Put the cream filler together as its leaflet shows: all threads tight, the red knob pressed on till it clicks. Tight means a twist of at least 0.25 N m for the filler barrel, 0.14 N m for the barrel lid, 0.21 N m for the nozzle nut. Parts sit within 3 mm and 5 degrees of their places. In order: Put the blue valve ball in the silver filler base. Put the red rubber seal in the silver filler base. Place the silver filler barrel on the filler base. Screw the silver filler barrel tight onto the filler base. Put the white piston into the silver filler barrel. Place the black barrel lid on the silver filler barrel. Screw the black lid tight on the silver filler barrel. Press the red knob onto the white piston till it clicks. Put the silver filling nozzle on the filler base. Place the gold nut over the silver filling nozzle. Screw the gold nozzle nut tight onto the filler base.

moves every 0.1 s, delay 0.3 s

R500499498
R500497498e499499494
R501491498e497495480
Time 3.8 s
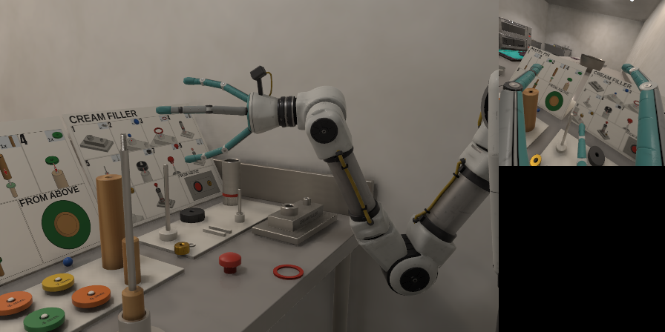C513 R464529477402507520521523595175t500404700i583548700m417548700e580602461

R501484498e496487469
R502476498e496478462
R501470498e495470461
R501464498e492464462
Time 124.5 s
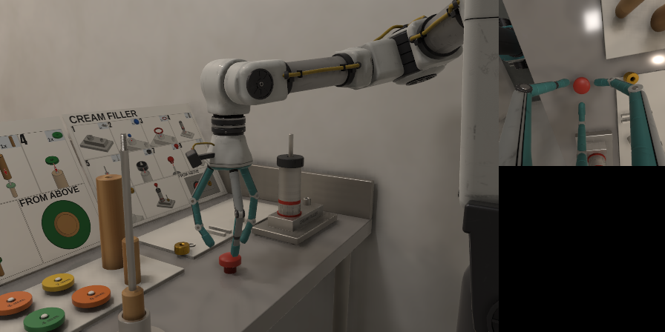C513 R490583442500600500471500596058t500465699i530518699m469517699e577497467

R501508498
hold
hold
R500499499t500503500i498499500m502499500
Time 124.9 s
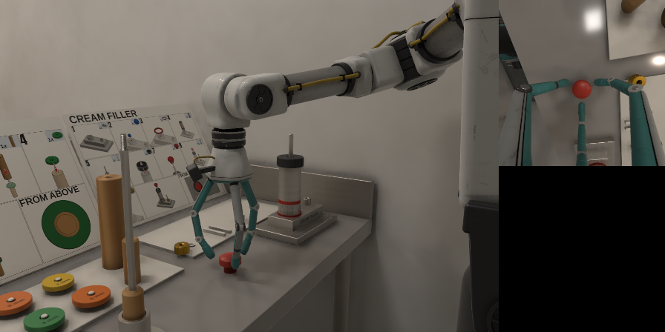C513 R490589442500600500470500595058t500465699i530518699m469517699e577500466

Rt500508500i493496500m507496500
Rt500512500i490494500m510494500
Rt500502500i497498500m502499500
Rt500509498i489493497m511494497
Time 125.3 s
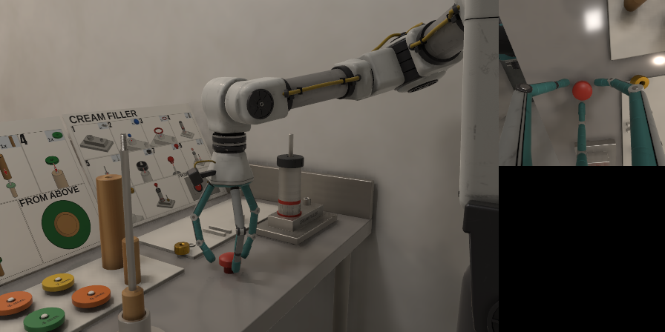C513 R490590442500600500470500595057t500465699i530518699m470517699e577500466

Rt500517495i479488493m521488493
Rt500523493i472484490m528484490
hold
Ri473484490
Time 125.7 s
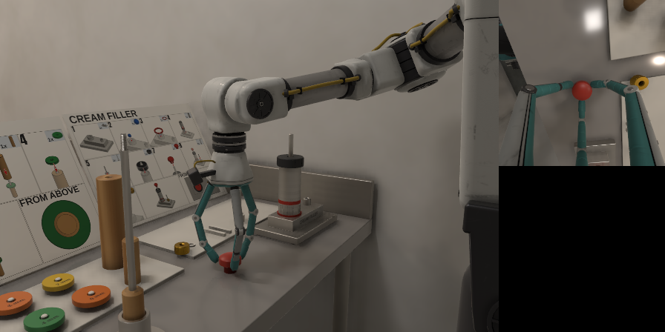C513 R490590442500600500470500595039t500474699i522513699m477513699e577500466

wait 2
R500494499
R501487500
R506472508501499500500
R512458517501497500500
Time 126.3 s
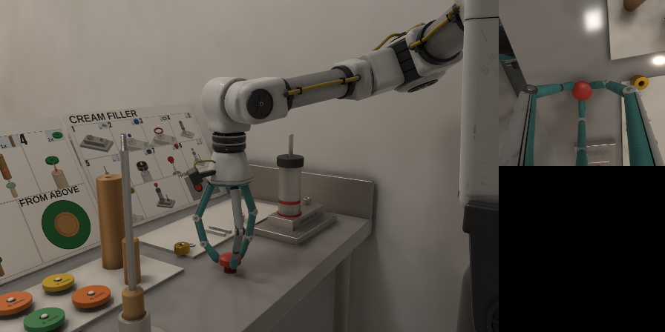C513 R490590442500600500470500595035t500477698i521512699m479512699e577500466

R518447527500495500500
R522442534500493500500e534465507
R525441538500493500500
R526441540500492500500
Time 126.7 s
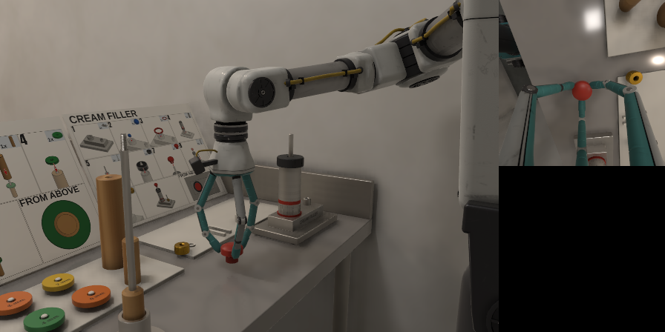C513 R491584444500600500469500595035t500477698i521512699m479512699e579497467

R527442541500492499500
R527443541500492499500
R528444542500492499500
R528444543500492499500
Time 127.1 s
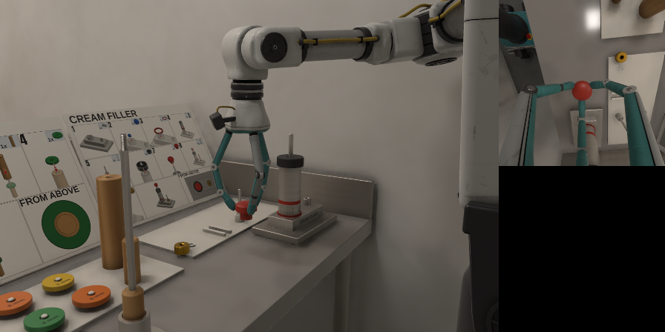C513 R499566456499600501462499593035t500477698i521512699m479512699e590487469

R529444544500492499500
R529446545500492500500
R530449546500492500500
R530454546500492500500i473484489m527486490
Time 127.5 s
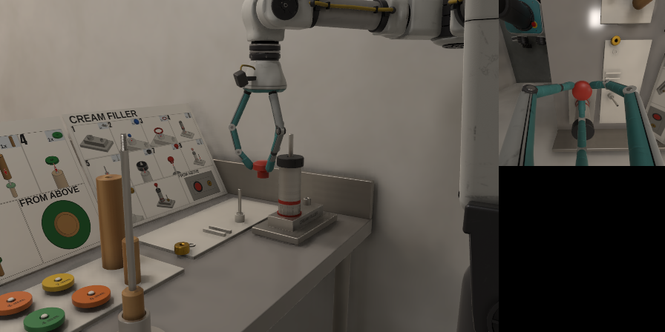C513 R507549470500600500454500589035t500477698i521512699m479512699e599480468

R526467539500493499500
R520481530500494499500
R512493518
R506500509
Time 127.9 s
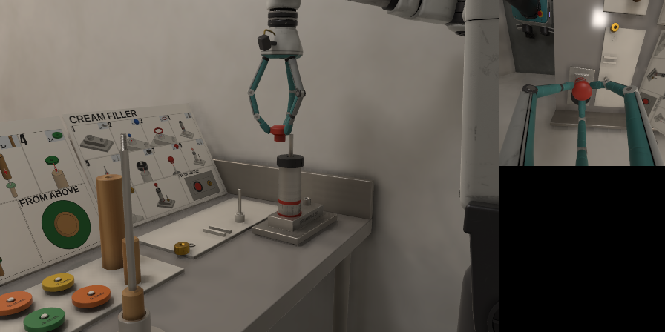C513 R516533484499600500447500585035t500477698i521512699m479512699e606475467

hold
R501501499501500500500
R501500498
hold
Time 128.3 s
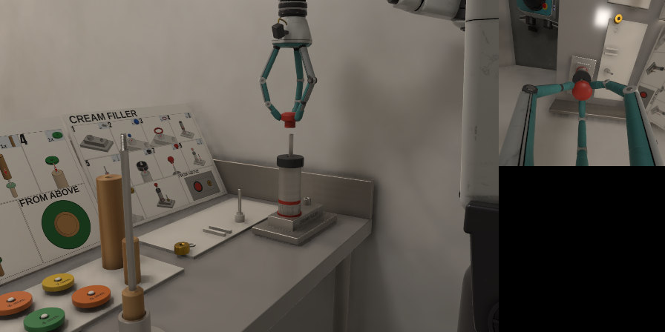C513 R521529492500600499442500582035t500477698i521512699m480512698e608474466

hold
hold
hold
hold
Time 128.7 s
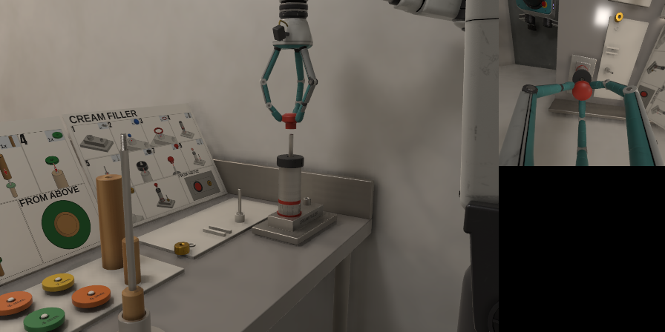C513 R522530493500600500442500582035t500477698i521512699m480512698e608474466

hold
R500499498
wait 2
R500499498500501500500
R499500498500504500500
R499502499500507500500t500519495i472485489
R499504499500509500500
R500505499500510500500
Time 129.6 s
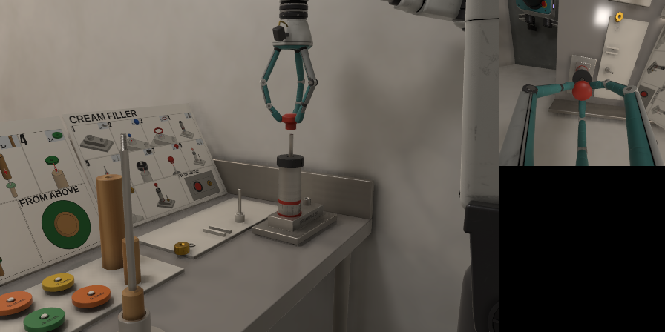C513 R522530493500600500443500582035t500477698i521512699m480512698e608474466

R500505498500510500500
R501505498500510500500e504499499
R501505498500509500500e504498499
R500505498501509500500
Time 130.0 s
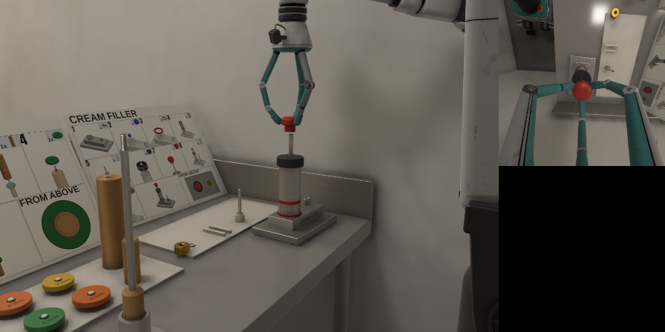C513 R521532493500600500451500587035t500477698i520512699m479512699e608474466

R500506498501509500500
R499506498500510500500
R500506498500510500500
R500505498500510500500
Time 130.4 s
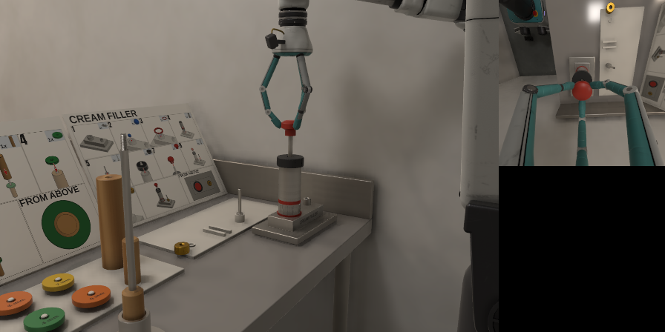C513 R522534493500600500460500592035t500477698i520513699m479512699e609474466

R500505498500510500500
R500505498500508500500
hold
hold
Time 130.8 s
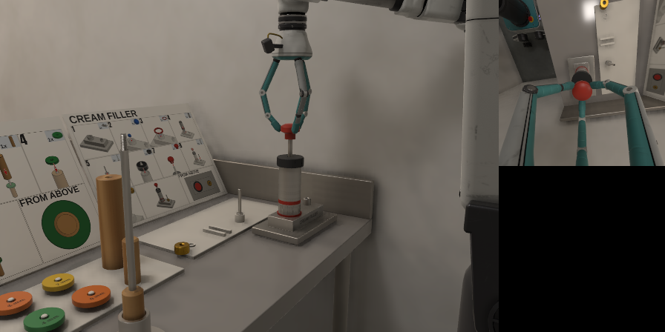C513 R521536493500600500470500595035t500477698i520513699m479513698e609474466

hold
hold
R500499499500500500500
hold
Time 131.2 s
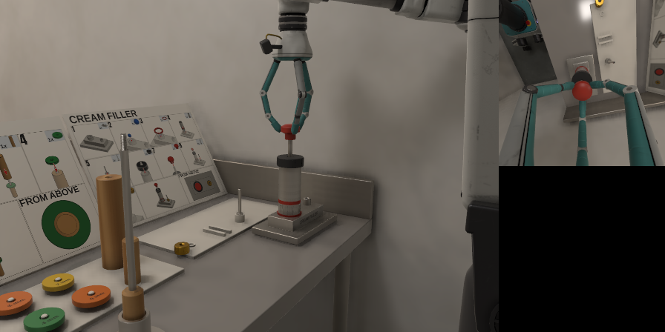C513 R522536493500600500475500597035t500477698i521512699m480513698e609475466

hold
hold
hold
R500498498
hold
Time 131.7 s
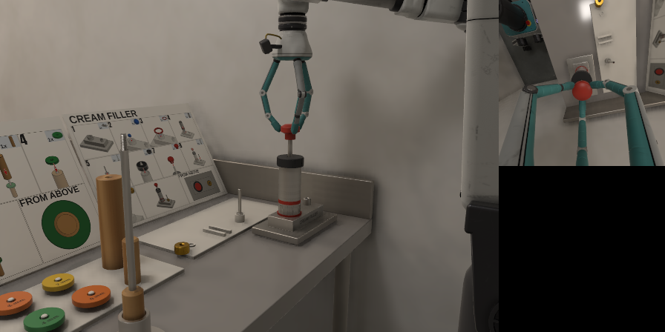C513 R521536493500600500475500597035t500477698i521512699m480513698e609475466

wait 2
Rt500514496i478489492m520488493
Rt500505499i492496498m507496498
Rt500499500i501500500m500501500
Rt500499500i501500500m499501500
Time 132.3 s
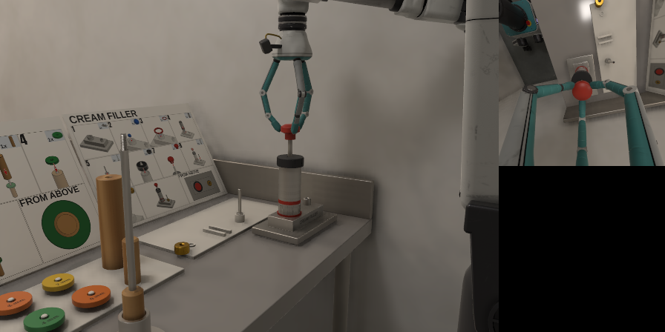C513 R521536493500600500475500597035t500477698i521512699m480513698e609474466

Rt500498500i501501500m499501500
Rt500498500i502501500m499501500
Rt500494500i505503500m496503500
Rt500492500i507504500m493504500
Ri506503500
Rt500496500
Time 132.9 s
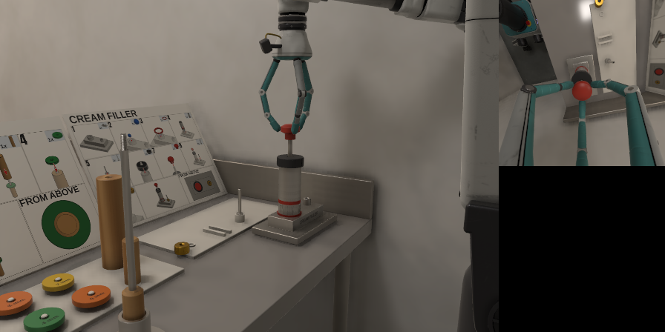C513 R521536493500600500475500597042t500473699i524514699m477514699e609474466

hold
R500496498t500499501m499500501
R500491498
R498477498501499501500
R494465500504498502500
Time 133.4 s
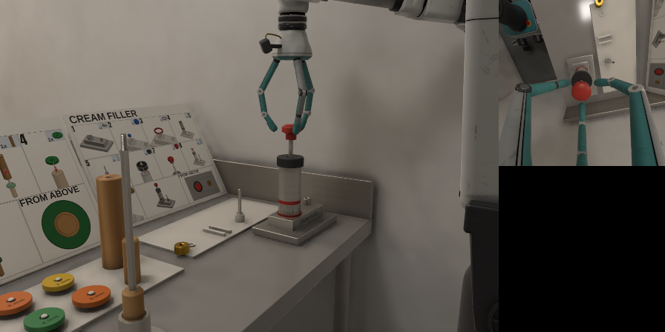C513 R521536493500600500475500597057t500465699i530518699m470518699e609474466

R486467503509494504500
R478480506513490506500t500503500i498499500m503498500
R468506510515486507500t500509500i493496500m508495500
R460528514514483506500t500512500i490494500m511493500
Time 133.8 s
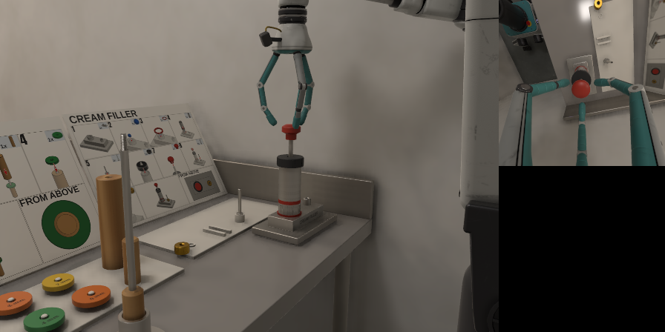C513 R520529493499600502474497597058t500465700i530518699m469518700e608473466

R457546517508482503500t500512500i490494500m511493500
R457555518501483499500t500506500i496498501m505497500
R460561518495484495500t500503500i496498501m503498500e452518508
R464563517490486492500t500504499i496497499m505497499
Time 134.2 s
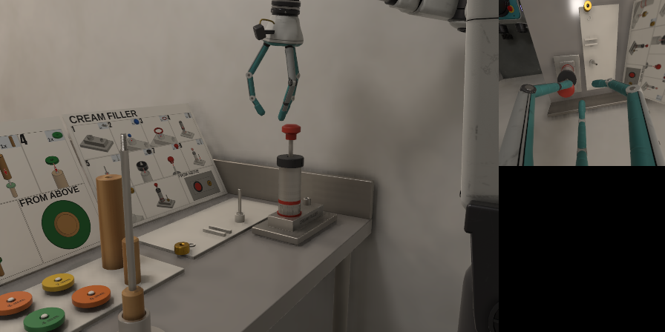C513 R512529497492599515463484591042t500473700i524514699m476514700e606475467

R470561514489488492500t500501500i498498500m501500500
R477555510490491493500
R486543506493494495500m498501500
R492529502
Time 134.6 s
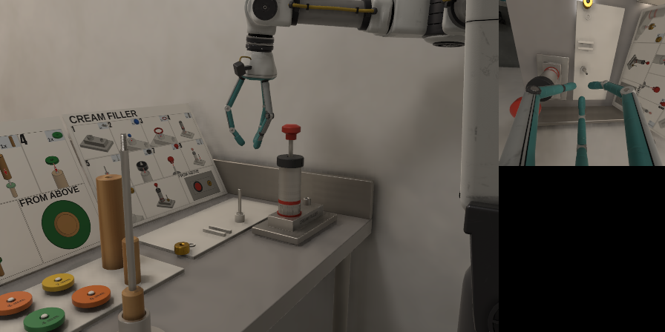C513 R499548503494599510447488584026t500481699i517510700m483509700e592480469

R497516500
hold
hold
hold
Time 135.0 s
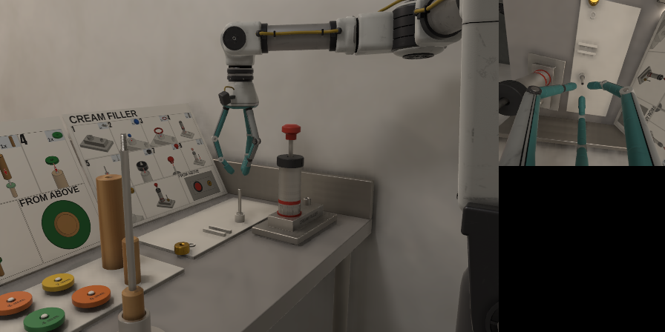C513 R493563506500600500440500580026t500481700i517510700m483510699e579485470

hold
R500506499
R501514499
R501524499
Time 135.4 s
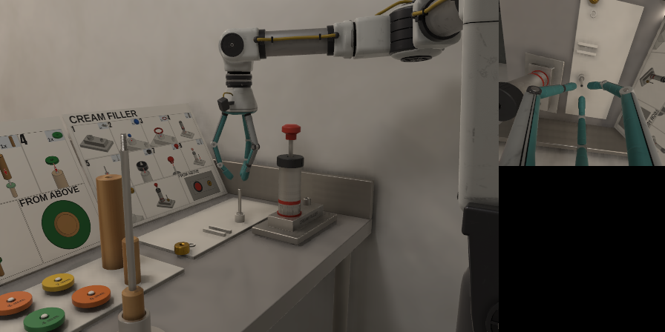C513 R493565506500600500439500580026t500481700i517510700m483510699e578486469

R501529499
R501531499
R501531499
R501530499e493510498
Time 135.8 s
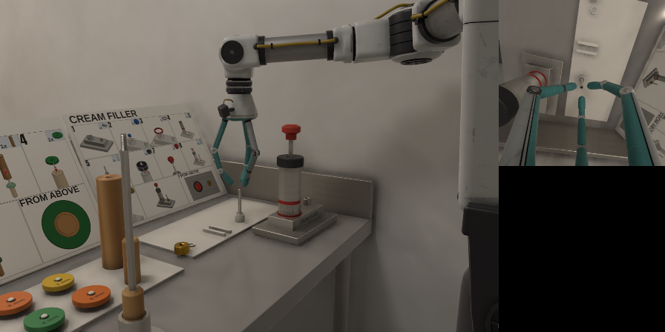C513 R493572506500600500440500580026t500481700i517510700m483510699e578489469

R500527499
R501523499
R501518498
R501511498
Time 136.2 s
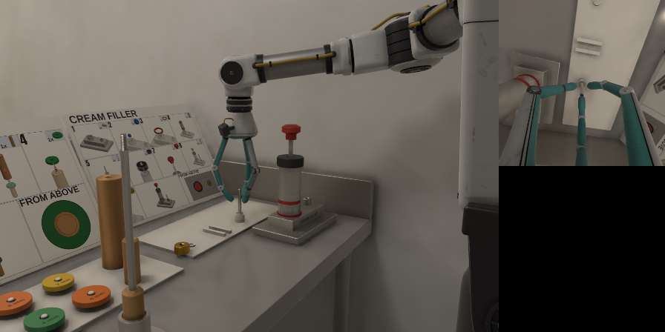C513 R493580506500600500440500580026t500481700i517510700m483510699e577492468

R500505498
hold
Rt500503500i496498500m502499500
Rt500505500i494497500m504498500
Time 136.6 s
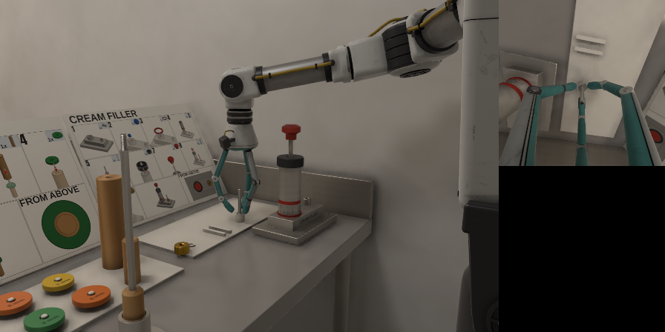C513 R493586506500600500440500580026t500481700i517510700m483510699e576494468

Rt500505500m504498500
Rt500505500i494497499m504498500
Rt500505500i495497499m504498500
Rt500505500i495497500m504498500
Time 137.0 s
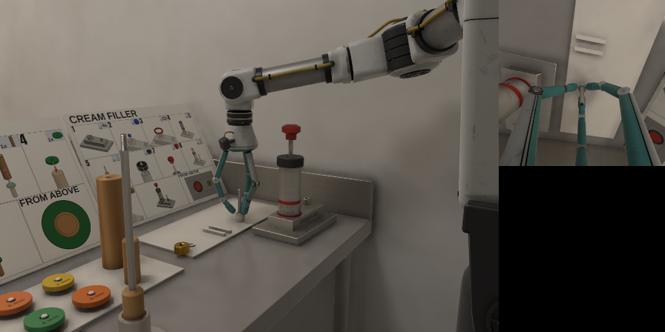C513 R493586506500600500440500580018t500485700i513507700m486508699e576494468

Rt500505500i496498500m504498500
Rt500501500i501500500m504498500
Ri501500499m504497500
Rt500503499i497498499m501499499
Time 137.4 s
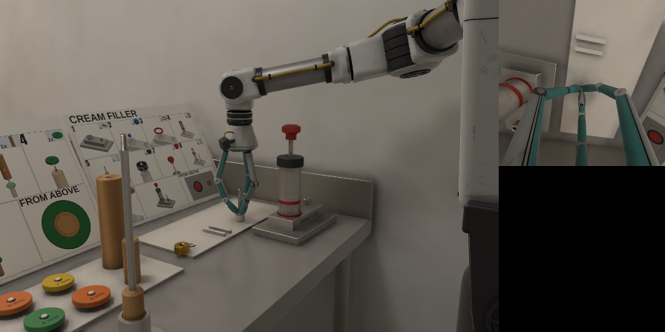C513 R493586506500600500440500580007t500490700i508505700m490506699e576494468

Rt500508497i490495497m505497497
Ri491495497
Rt500506498
hold
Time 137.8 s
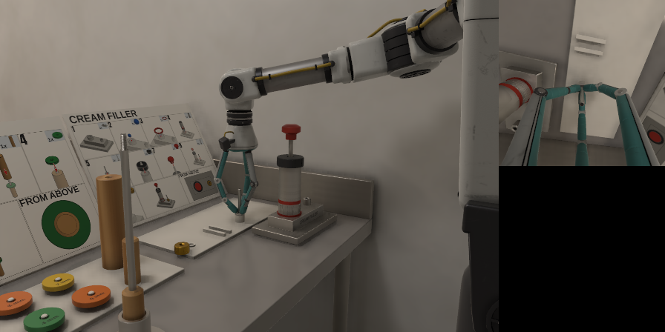C513 R493586506500600500440500580005t500491700i508505700m492505699e576494468

Ri493494497
R500497498m506496498
R500493498
R501486499500499500500t500506498
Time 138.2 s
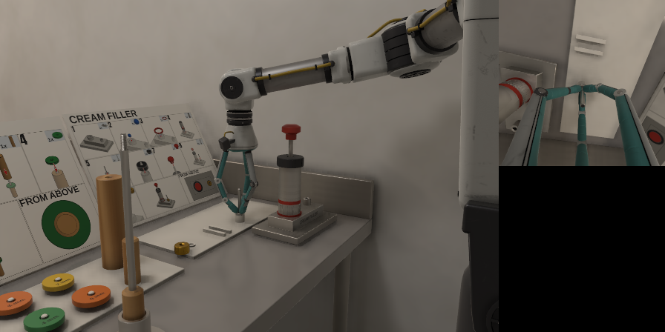C513 R493586506500600500440500580004t500492699i507505700m492505699e576494468

R503476504500495500500i492494497
R507467510500488500500
R516462523500475500500t500507498
R524460535500462500500m507496498
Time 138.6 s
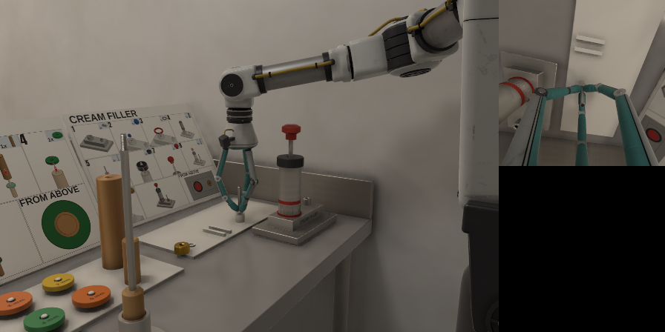C513 R494584506500600500438500579004t500492699i507505700m493504699e576493468

R532463542500452500500
R535465541500446499500i491493496m508496497e510484502
R538470533500444499500i490493496e514485502
R539472523500442499500e520485501
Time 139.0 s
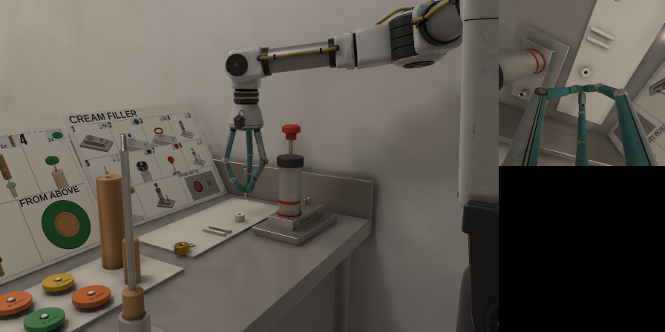C513 R499572516500600500416500554004t500492700i507505700m493505699e579488469

R541477510500442499500t500508497i491493496e530488499
R542480498500442500500e538488498
R544486486500442500500
R545492475500443500500
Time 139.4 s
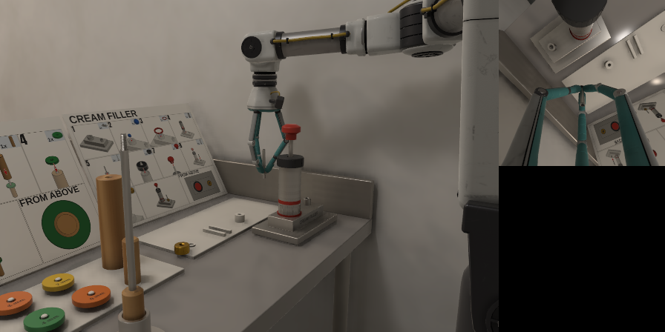C513 R510565524500600500400500504004t500492700i507505700m493505699e584484470

R544502467500446500500
R541511464500450499500
R532520468500461499500
R522525476499472499500
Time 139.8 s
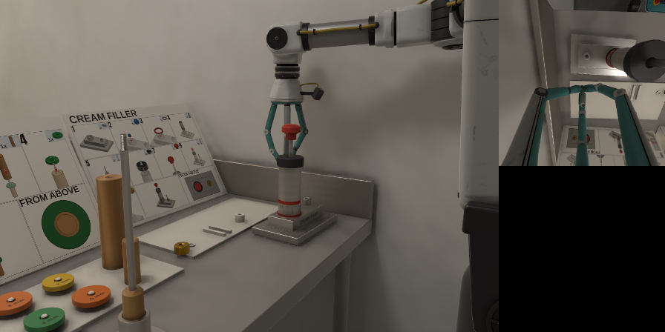C513 R525561519500600501420500440004t500492699i507505700m493505699e602480467

R513525485499484500500
R507520492
R503512496
R501505497500499500500
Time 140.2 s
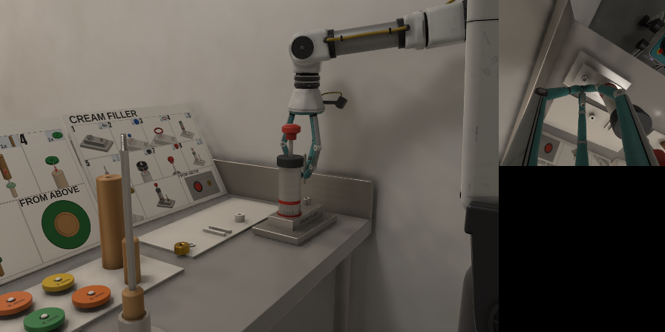C513 R533568511501600500447501415004t500492699i507505700m493505699e612480465

hold
hold
hold
hold
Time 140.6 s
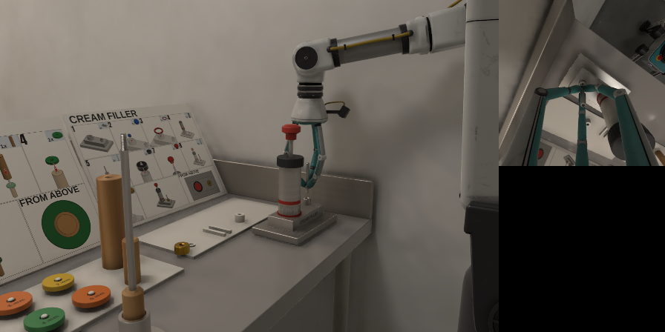C513 R534572511500600500449500414004t500492699i507505700m493505699e612480464

R500499499500502500500
R500501499500507500500
R499502499500512500500
R500504498500514500500t500507498m508495496
R500504498500515500500
R500505498500516500500
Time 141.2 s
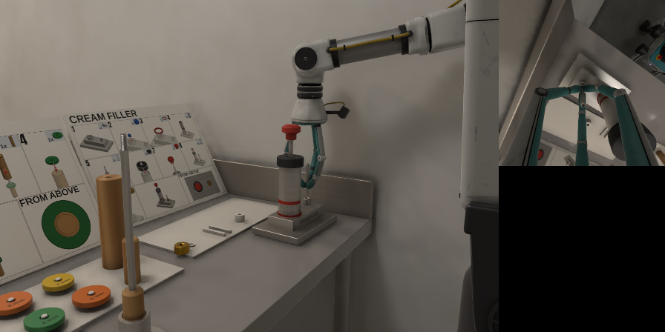C513 R534572511500600500446500416004t500492699i507505700m493505699e612481464

R500505499501516501500
R500505499501516501500
R501505499500516500500
R501505498500516500500
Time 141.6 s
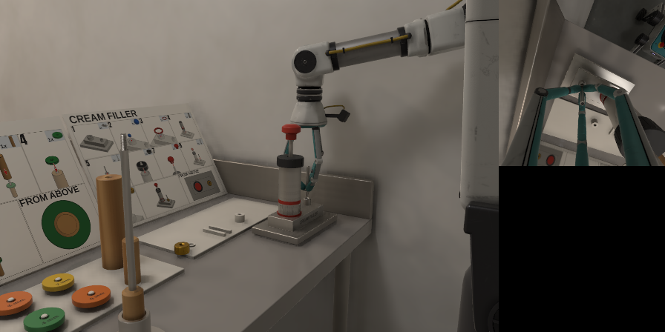C513 R534574511500600500433500426004t500492700i507504700m493504699e611481465

R500507498500516500500i490494496m506495498
R500499499500500500500
hold
hold
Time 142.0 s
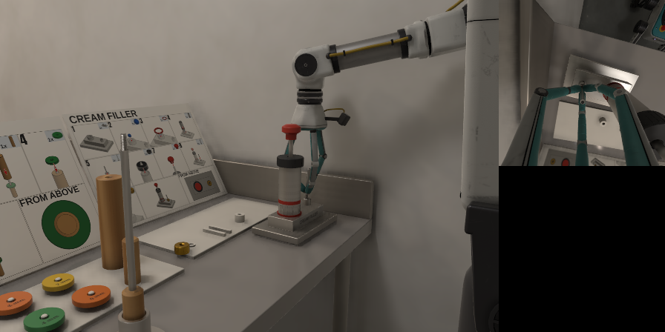C513 R534575511500600500422500437003t500492700i508504700m494504698e611482464

hold
hold
R500499499500499500500
hold
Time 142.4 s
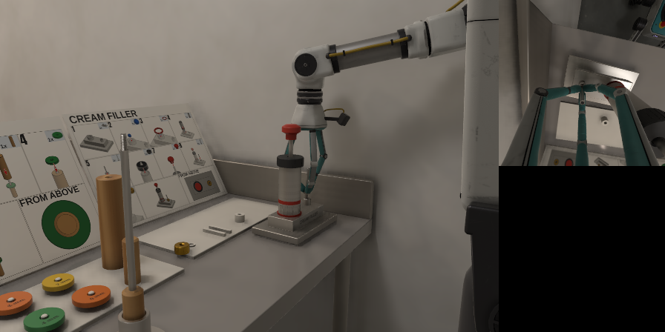C513 R534575511500600500422500437004t500492700i508504700m493504699e612482464

R501498498500491500500
R501496498500480500500
R501494497500472500500
R501492497500470500500
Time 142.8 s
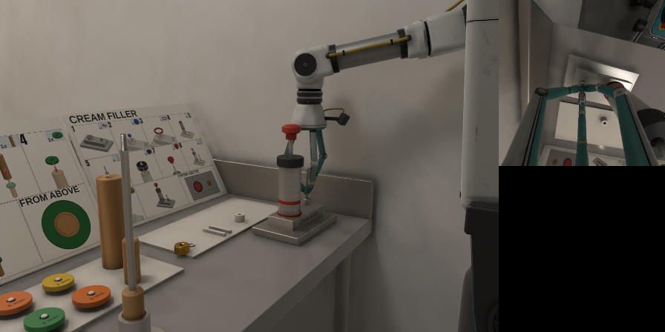C513 R534575511500600500423500437004t500492700i507504700m493504699e611482464

R500493497500477500500
R500494498500486500500
hold
hold
